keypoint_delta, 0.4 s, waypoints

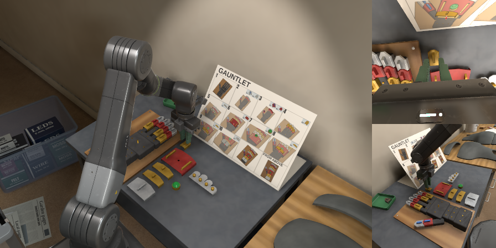R -6 1026 1003, 0 100 0, 73 0 -69, 20. Base. Camera 1057, 0 69 73, 100 0 0

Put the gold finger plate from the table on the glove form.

R499516501501501499501501499 B500500500
